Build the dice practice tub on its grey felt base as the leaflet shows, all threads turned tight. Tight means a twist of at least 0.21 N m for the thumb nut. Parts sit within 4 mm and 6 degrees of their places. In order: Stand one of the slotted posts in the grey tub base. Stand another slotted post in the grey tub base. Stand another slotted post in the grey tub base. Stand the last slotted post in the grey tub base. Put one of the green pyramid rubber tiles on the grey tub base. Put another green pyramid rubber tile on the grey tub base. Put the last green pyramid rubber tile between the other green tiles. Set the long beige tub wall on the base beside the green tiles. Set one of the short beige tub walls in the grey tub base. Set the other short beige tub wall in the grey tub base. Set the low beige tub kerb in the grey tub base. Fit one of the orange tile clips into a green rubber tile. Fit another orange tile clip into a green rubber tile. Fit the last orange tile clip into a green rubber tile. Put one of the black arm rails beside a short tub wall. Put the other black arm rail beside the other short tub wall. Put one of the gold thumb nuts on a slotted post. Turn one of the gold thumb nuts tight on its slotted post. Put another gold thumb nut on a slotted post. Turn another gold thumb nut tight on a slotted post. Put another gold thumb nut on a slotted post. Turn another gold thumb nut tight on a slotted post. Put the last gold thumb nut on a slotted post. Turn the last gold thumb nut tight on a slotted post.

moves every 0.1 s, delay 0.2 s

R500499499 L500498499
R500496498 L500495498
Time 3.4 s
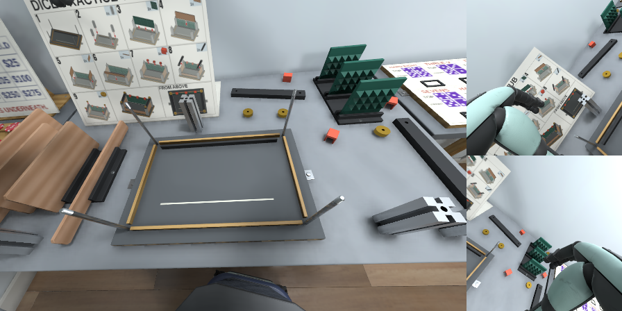C555 R542484268500600500519500598081t513490603i518589604m503590605e598479228 L447504302500600500481500402081t513510603i518411604m503410605e383502263

R500489496501500500500e500491495 L500489496501500500500e500491498
R500482494e500481489 L500482495e499482494
R500476493e500474486 L500475494e499475493
R500473495501500500500e498472487 L500472495501500500500e501473494
R500473499e498473489 L500473498e501473494
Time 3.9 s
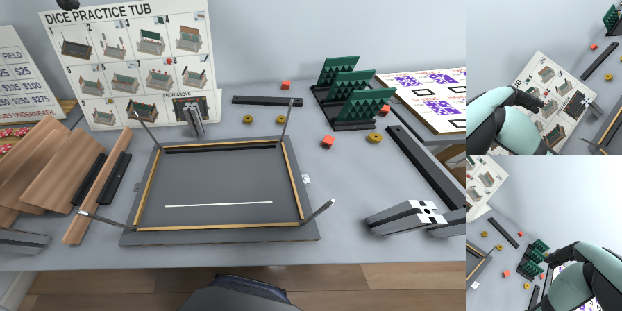C553 R543484270500600501519499598081t513490603i518589604m503590605e599481227 L447504305500600501481501402081t513510603i518411604m503410605e384504265

R501477501e499476492 L501477500e500475495
R501480501e500477493 L501480501e500476494
R501481500e500477493 L500480500e499477494
R500478499e499477494 L500478499e500476494
R500478499e498477494 L500478499e501476495
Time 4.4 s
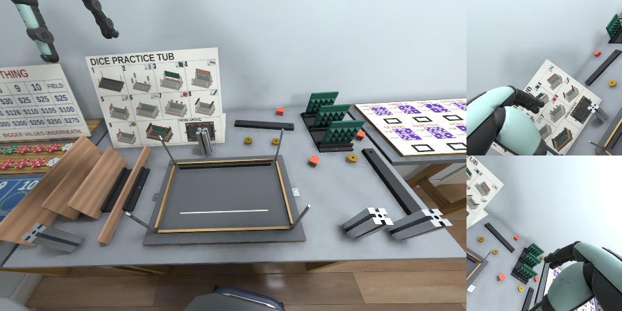C548 R545489279500600502520499598081t513490603i518589604m503590605e599484230 L450509314500600501480501402081t513510603i518411604m503410605e386507272

R501481499e499479495 L501480499e501478496
R501482500e499479496 L501481500500500500500e501478496
R501481501500500500500e499478495 L501481501e501478496
R501480501e498478495 L501481501e501478497
R501483501499500500500e499480497 L501484501500500500500e501480497
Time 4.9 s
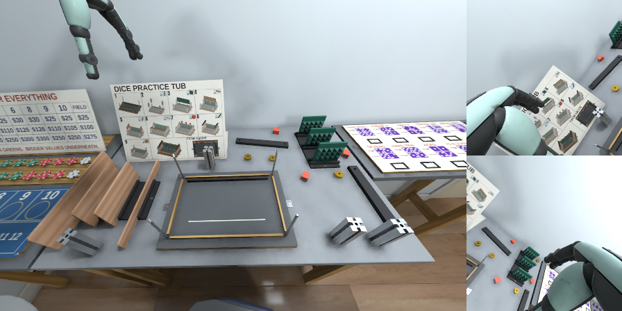C544 R547494289500600501520499598081t513490603i518589604m503590605e600486234 L452514324500600501480501402081t513510603i518411604m503410605e388508278

R501489502e501483498 L500489501499500500500e499483497
R501496502 L500496501
hold
hold
hold
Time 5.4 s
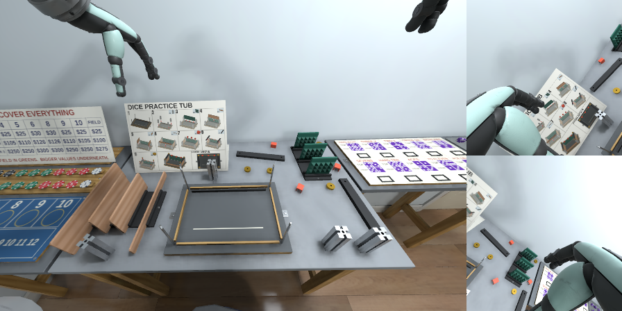C542 R548499295500600500520500598081t513490603i518589604m503590605e602488238 L453519331500600500480500402081t513510603i518411604m503410605e388511282

hold
hold
R499498497500500501500
R498500499500500503500
R495502500499499506500e503502501
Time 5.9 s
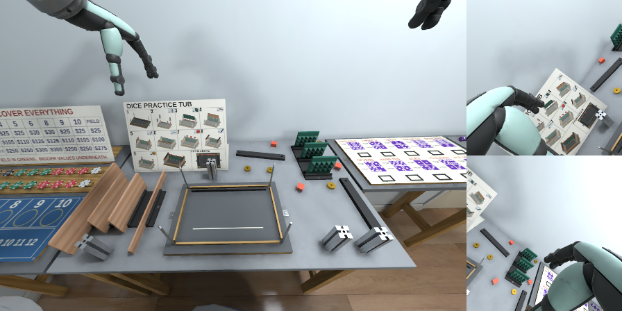C542 R548499295500600500520500598081t513490603i518589604m503590605e601488238 L453519330500600500480500402081t513510603i518411604m503410605e388511281

R492503500498499510500e504503500
R488504499498500515500e506506501
R484504498497500519500e508508501
R481502496495500523500e509509501
R478500495492501528500e510510501
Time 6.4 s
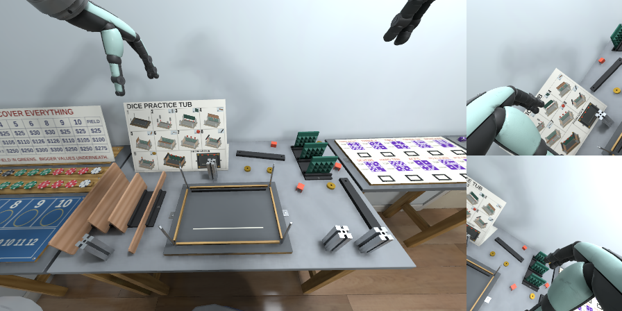C542 R541502295477597497519508598081t513490603i518589604m503590605e604490238 L453519330500600500480500402081t513510603i518411604m503410605e388511281

R475496494490503533500e511512500
R472490492487505538500e512513499
R472483490482507543500e513515499
R476473491477509548500e514515498
R483464494472511551500e515516496
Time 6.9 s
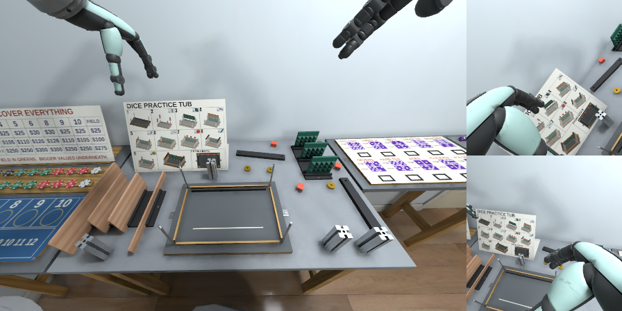C542 R525497291422560483510540591081t513490603i518589604m503590605e610496237 L453518330500600500480500402081t513510603i518411604m503410605e388510281

R492455499466513554500e514516495
R505451507460514556500e514518494
R519450516455514559500e514518493
R534455526451514560500e513517491
R548466534447513561500
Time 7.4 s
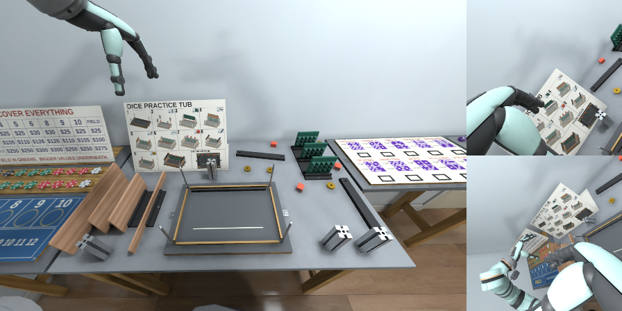C542 R522473293406465497469577556081t513490603i518589604m503590605e616503235 L453519330500600500480500402081t513510603i518411604m503410605e388511281

R559482540446512562500
R567500543445512563500
R571520541446513563500
R569538535448514562500
R564554526451515560500
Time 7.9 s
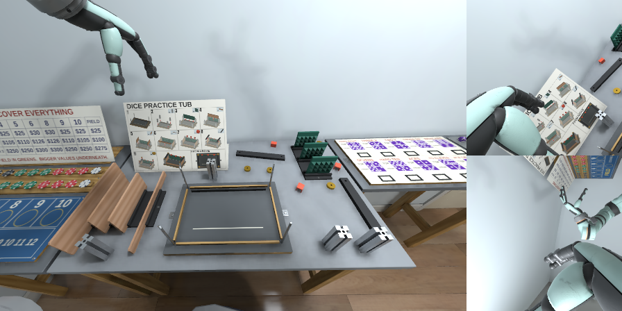C542 R559465319501444583401513510081t513490603i518589604m503590605e623513227 L453519330500600500480500402081t513510603i518411604m503410605e388511281

R557565514453517557500
R548571502456519553500
R538572490459521548500
R529570481462523543500
R522563474465523538500
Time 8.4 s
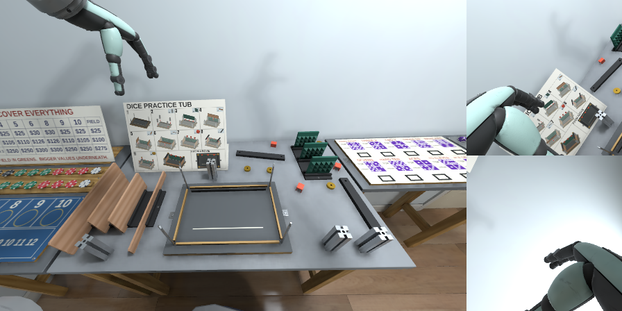C542 R588500326537540584434448554081t513490603i518589604m503590605e626518220 L453519330500600500480500402081t513510603i518411604m503410605e388511281

R516556469468522532500
R510547467472520526500
R506538468475519521500
R504530470478517516500
R502523474482513512500
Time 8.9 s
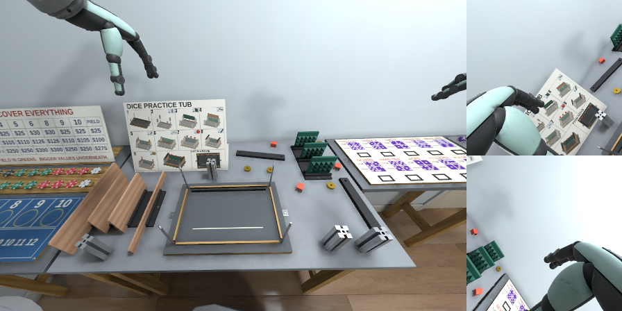C542 R597534310516594530496471595081t513490603i518589604m503590605e626520213 L453519330500600500480500402081t513510603i518411604m503410605e388511281

R500517479486510509500
R500511484490508506500
R500505490494504503500
hold
R500499498499501500500
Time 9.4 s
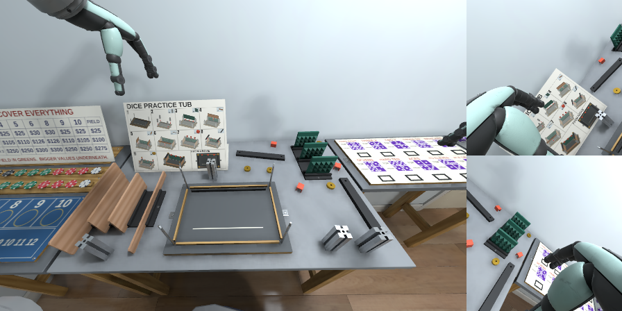C542 R597545297501600501520499598081t513490603i518589604m503590605e626521210 L453519330500600500480500402081t513510603i518411604m503410605e388511281

hold
R499498499
hold
hold
Li501500500
Lm501500500
Li502500500m502500500
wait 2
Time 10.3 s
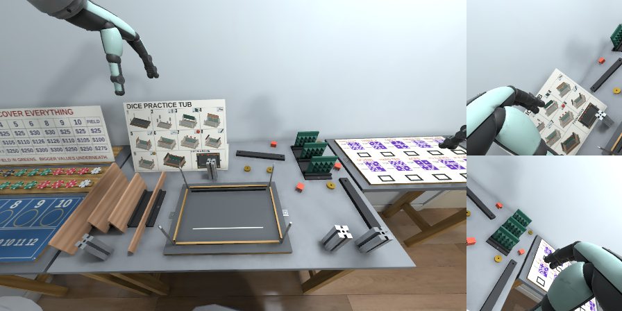C542 R597546297500600500521500598081t513490603i518589604m503590605e626521210 L453519330500600500480500402081t513510603i519411604m504410605e388511281

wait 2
L498503502t500499500i500503501m500501500
L497509505t500494501i500509501m500507500
L495517509500499500500t500489501i500514501m500512500
L494523513t500485501i500512500m500512500
L496531516500499500500t500487500i500510500m500512500
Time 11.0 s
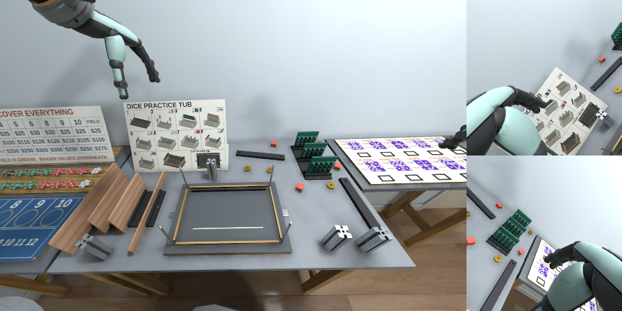C542 R597546297500600500521500598081t513490603i518589604m503590605e626521210 L452523333500600500481500402074t513505604i520420606m505416605e387513281

L499537519500498500500t500489500i500504500m500512500
L504541520t500495500i500505500m500505500
L509543520501498500500t500496500i500504500m500505500
L515543518501498500500t500492500
L520542517500498500500t500499500
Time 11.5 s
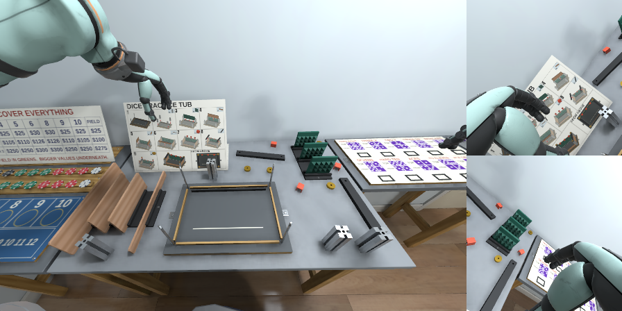C542 R597546297500600500521500598081t513490603i518589604m503590605e627521210 L453545344500600500484500401048t513491605i520430605m505430605e386520285

L523541516t500494499i500504499m500504499
L524540515501499500500t500502500i500501500m500501500
L523540514501498500500
L523539514
L521539513500498499500m500499500
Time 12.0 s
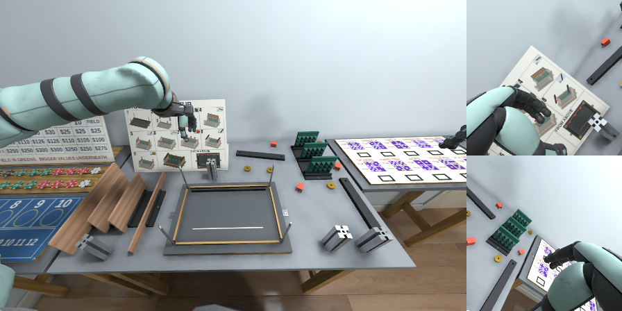C542 R597546297500600500521500598081t513490603i518589604m503590605e626521210 L464566353499600500486500401040t513487604i520433605m505434605e393527295

L517538510
L511534507
L506529504
L502521501
L501513499
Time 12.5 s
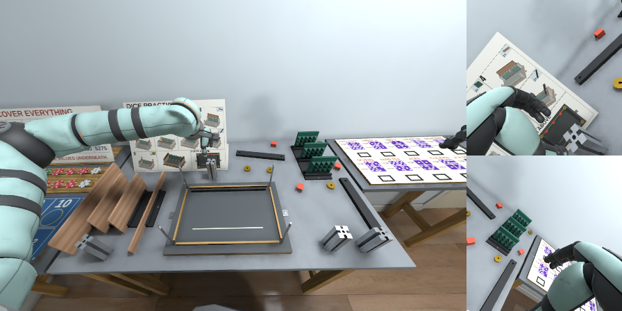C542 R597546296500600500521500598081t513490603i518589604m503590605e626521210 L473589359500600499488499401044t513489605i520433606m505432605e402539305

L500506498
hold
hold
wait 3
L498497499
hold
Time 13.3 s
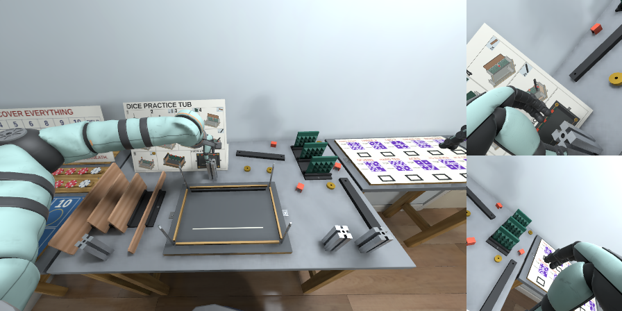C542 R597546296500600500521500598081t513490603i518589604m503590605e626521210 L474593359500600500488500401044t513489605i520433606m505432605e402541305

hold
hold
L500504499501499500500
L500511499e503504502
L500517499
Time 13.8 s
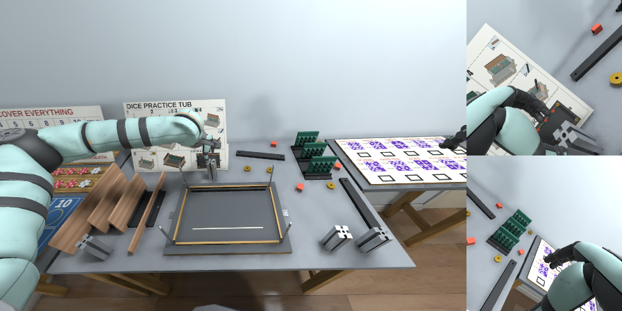C542 R597546296500600500521500598081t513490603i518589604m503590605e626521210 L474593359500600500489500401044t513489605i520433606m505432605e402541305

L500520499t500498500i500502500m500503500
L499519499t500495500m500502500
L499514499t500498500
L500507499t500495499i500503499m500502499
L500501499t500501500i500501500m500501500
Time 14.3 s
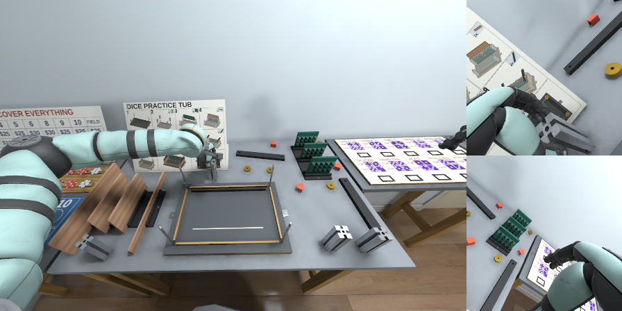C542 R597546297500600500521500598081t513490603i518589604m503590605e626521210 L474604359500600500489500401039t513486605i520434606m505434605e403546306

hold
Lt500499500i500502500m500502500
Lt500496500i500505500m500504500
Lm500505500
Lt500496500i500505500m500504500
Lt500496500i500505500m500504500
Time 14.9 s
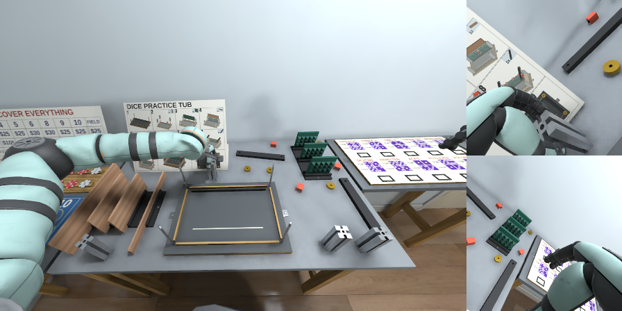C542 R597546297500600500521500598081t513490603i518589604m503590605e626521210 L474605359500600500489500401031t513483604i520439605m505438605e403547306

Lt500496500i500505500m500504500
Lt500496500i501500500m500504500
Lt500499500i500501500m501500500
Lt500492498i499504499m500502499
Lt501486496i499509498m500506498
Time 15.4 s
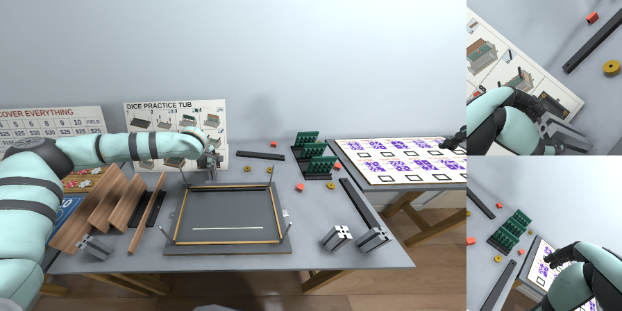C542 R597546297500600500521500598081t513490603i518589604m503590605e626521210 L474604359500600500489500401026t513480605i520442606m505442605e403547306

Lt502481494i499511497m499509497
Lt502483495
Lt502482495i498511497m499510497
hold
Lm500509497
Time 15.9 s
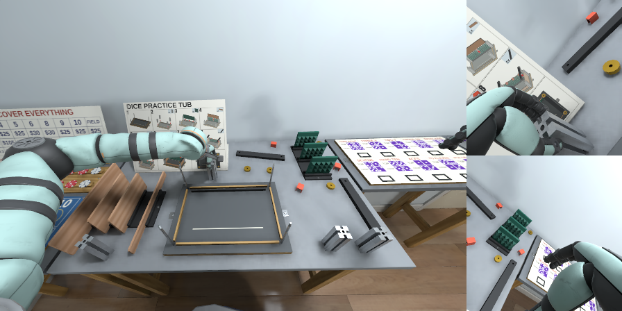C542 R597546297500600500521500598081t513490603i518589604m503590605e626521210 L474605359500600500489500401023t513478604i520443605m505443605e403547306

hold
L499493499
L499486499
L500477499
L500468499
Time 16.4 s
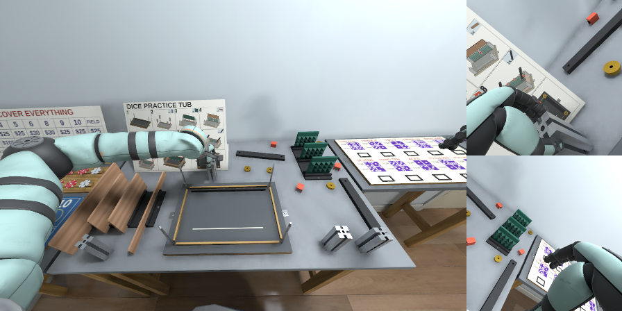C542 R597546296500600500521500598081t513490603i518589604m503590605e626521210 L474602359500600500489500401022t513479604i519443605m505443605e403546306

L499461499
L499456498
L497453497500499500500
L493455494
L485460489500498500500
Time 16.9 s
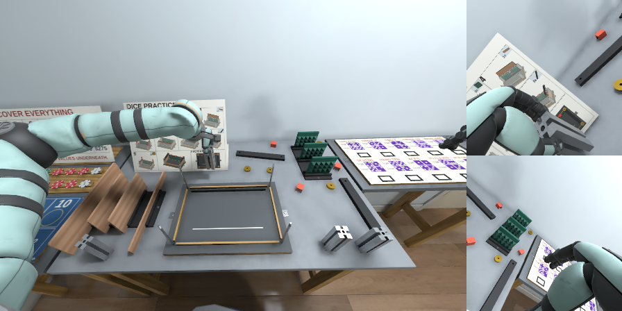C542 R597546296500600500521500598081t513490603i518589604m503590605e626521210 L474584358500600500489500401022t513479604i519443605m505443605e402538305

L479466484500497500500
L477476483500497501500
L478484484500497501500
L480490485500497500500
L483493487500497500500
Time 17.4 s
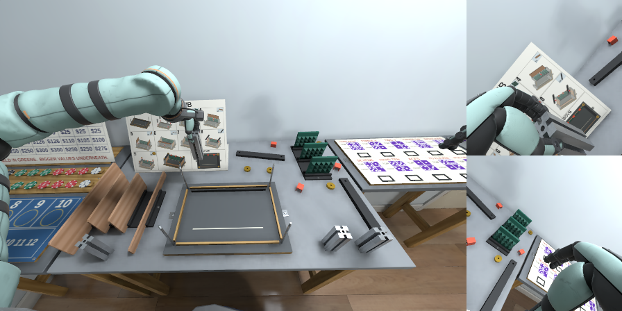C542 R597546297500600500521500598081t513490603i518589604m503590605e627521210 L463566351499600501494501400022t513479604i519443605m505443605e394527296

L484494488
L483495488499498500500
L483497487499497500500
L484499488500498500500
L488503492500499500500
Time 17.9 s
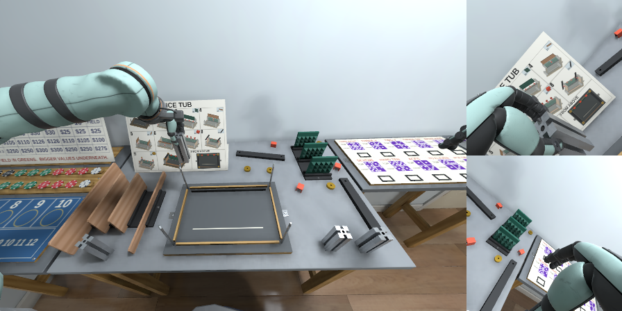C542 R597546297500600500521500598081t513490603i518589604m503590605e626521210 L454564344500600500499500400022t513479604i519443605m505443605e386525288

L494507495500499500500
L498505497
hold
L500498499
hold
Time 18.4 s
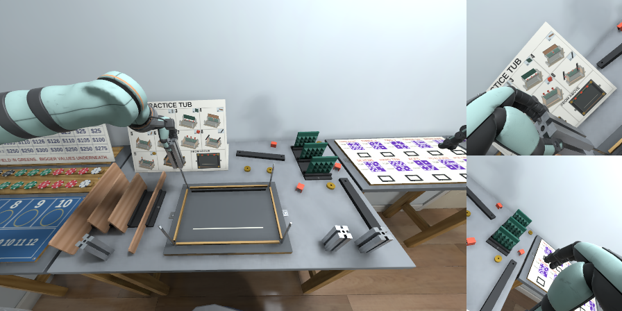C542 R597546297500600500521500598081t513490603i518589604m503590605e627521210 L451567342500600501500501400022t513479604i519443605m505443605e384525285

hold
L499500501499501500500
L499503502
L500504501500501501500
L500504499
L500504498
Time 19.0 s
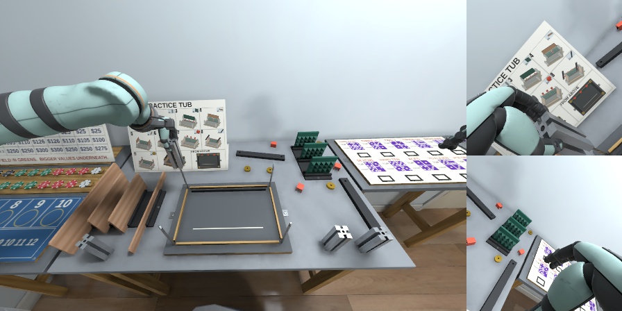C542 R597546297500600500521500598081t513490603i518589604m503590605e627521210 L451568343500600500500500400022t513479604i519443605m505443605e384526285

L500503499
L500501499
hold
hold
hold
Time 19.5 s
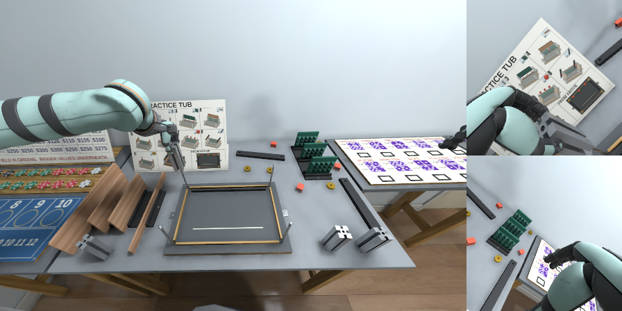C542 R597546297500600500521500598081t513490603i518589604m503590605e627521210 L451570343499600500499500400022t513479604i519443605m505443605e384527285

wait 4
L500504498
L500512498
L499522499
L500529499499500499500
L500533499
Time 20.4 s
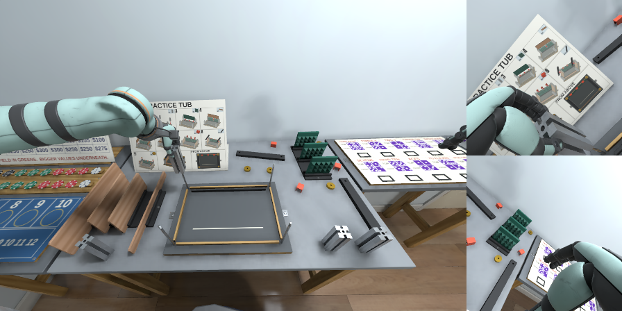C542 R597546297500600500521500598081t513490603i518589604m503590605e626521210 L451575343499600500499500400022t513479604i519443605m505443605e383528286

L499535498e501511505
L499533498
L500527498t500482494i500510497
L500518498
L500511498
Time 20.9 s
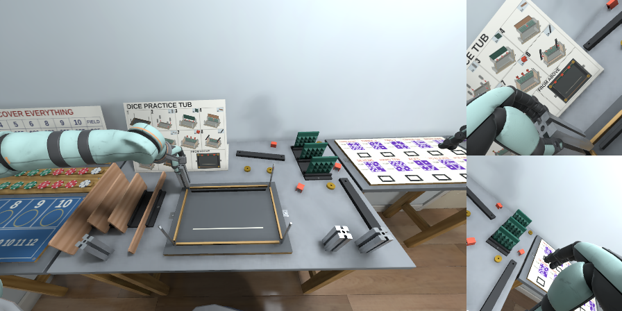C542 R597546297500600500521500598081t513490603i518589604m503590605e627521210 L451594343500600499499499400022t513478604i519443605m505443605e384534288

L499508498
L499506498
Lt502483495m499510496
L500499499
hold
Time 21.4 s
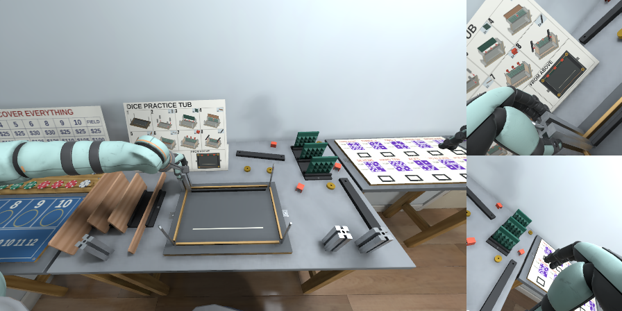C542 R597546297500600500521500598081t513490603i518589604m503590605e626521210 L451600343500600499499499400022t512478604i521443605m506443605e384538289

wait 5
Lt503485496i499508498m500508497
Lt501494499i499503499m500503499
Lt500501500i500499500m500499500
Li500499500
Lt500502500i500499500m500499500
Lt500502500i500498500m500498500
Lt500505500i500496500m500496500
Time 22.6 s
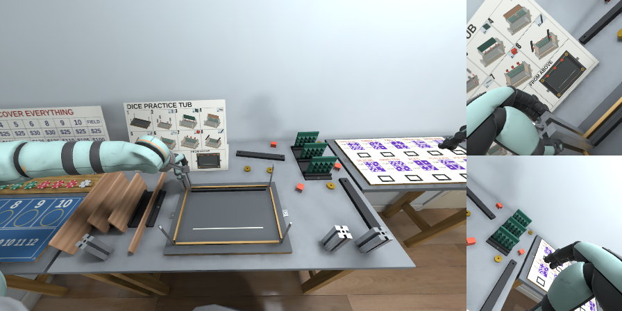C542 R597546297500600500521500598081t513490603i518589604m503590605e626521210 L451600343500600499499499400026t512480604i521441605m505441605e384538290

Lt500506500i500494500m500494500
Lt501504500i500496500m500496500
Lm500498500
Rt500501501i500499501m500498500
R499503502t500507501i500493501m500493500 L500494499
R498509506t500511501i500488501m500488500 L499489499i499500500
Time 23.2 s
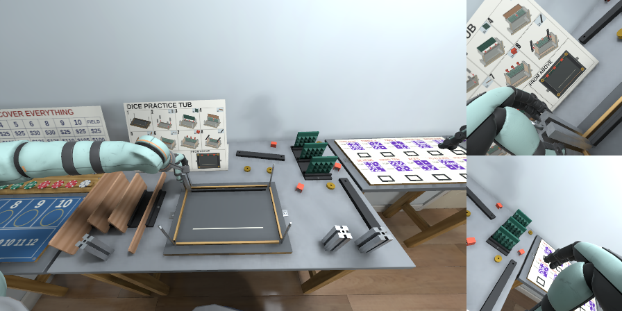C542 R597546297500600500521500598081t513490603i518589604m503590605e626521210 L451600343500600499499499400037t513485604i521436605m505436605e384538290

R497516510501501500500t500514501i500489500m500488500 L498481498
R496522514501502500500t500513500m500488500 L498474498500501500500t500502500i500498500m500499500
R495526516500502500500t500511500i500493499m500488500 L496467496500502500500
R494528517500502501500t500505500i500496500m500495500 L493461493500503500500
R495528517501503500500t500504500i500495500m500495500 L490456491501504500500
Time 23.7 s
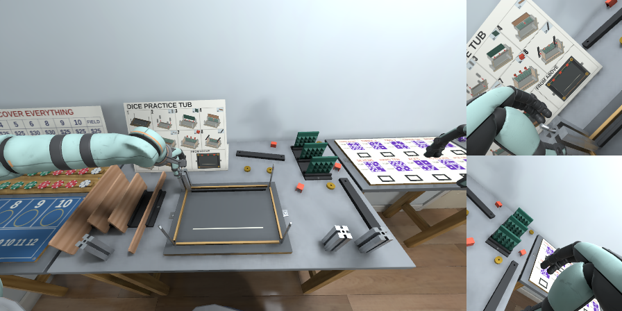C542 R596553302500600500522500598060t513504605i518575606m503576605e627521214 L450593343500600499498499400037t513486604i520436605m505436605e383535288

R495529516501503500500t500501500i500499500m500499500 L487454488500504500500
R495529515t500510499i500495499m500497499 L485454486500505500500
R496527513501501500500t500501500i500497500m500499500 L485455486500506500500
R498522508t500509499i500493499m500496499 L484457486500506500500
R499516504500501500500t500497500i500500501m500500501 L485459487500505500500
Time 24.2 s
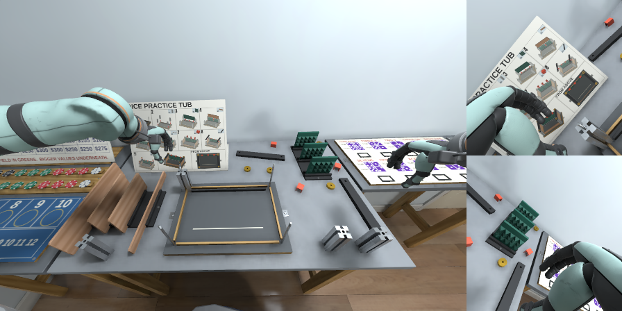C542 R594572312499600500526500596043t513513604i518569605m504568605e628525227 L444567337500600500490500401040t513487604i520434605m505435605e377524273

R499508501i500501500 L487465488500505500500
L489472490500504500500
L492479492499503500500
L495484494
L497491497500501500500
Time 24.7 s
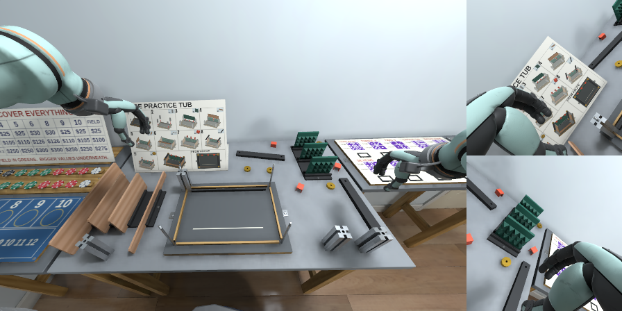C542 R593578314500600500528500596043t513512604i518567605m504568606e628526229 L437549331500600500481500402040t513487604i520434605m505435605e374521263

hold
hold
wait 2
R500498498
R500497498
hold
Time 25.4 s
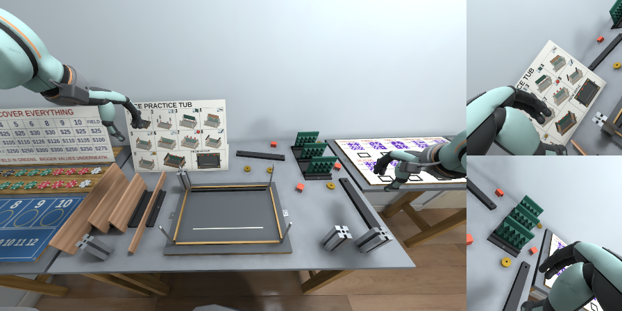C542 R593578314500600500528500596044t513512604i518568605m504568606e628526229 L436546330500600500479500402040t513487604i520434605m505435605e374521263

hold
hold
B494500504
B481500513
B466499524
B455499532
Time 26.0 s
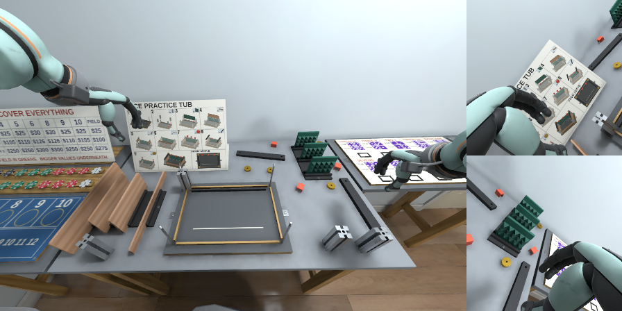C542 R593578314499600500528500596044t513512604i518568605m504568606e627526228 L436546330500600500479500402040t513487604i520434605m505435605e373521262

B447499537
B444498539
B447498538
B454499533
B465499525
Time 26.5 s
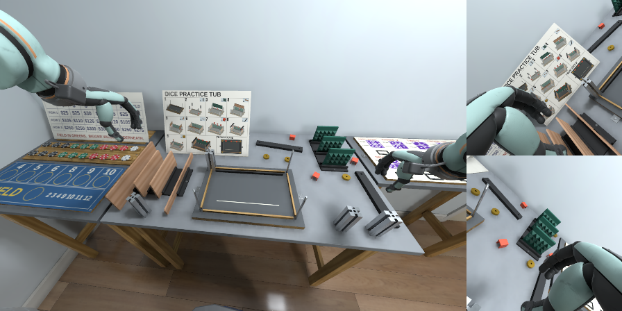C542 R593577314500600501528500596044t513512604i518568605m504568606e629526229 L436545329500600501479501402040t513487604i520434605m505435605e374521263

B480499515
hold
hold
hold
hold
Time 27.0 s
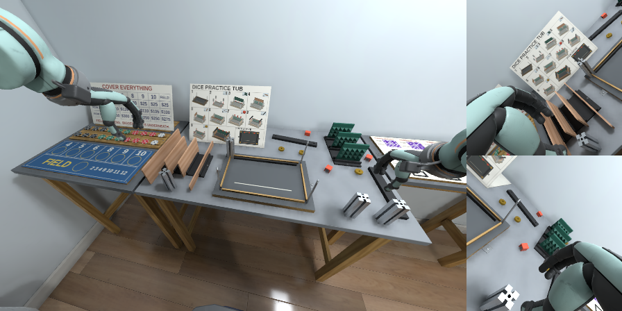C541 R593577315500600501528499596044t513512604i518568605m504568606e628526231 L436546331500600501479501402040t513487604i520434605m505435605e374522265

hold
hold
hold
hold
hold
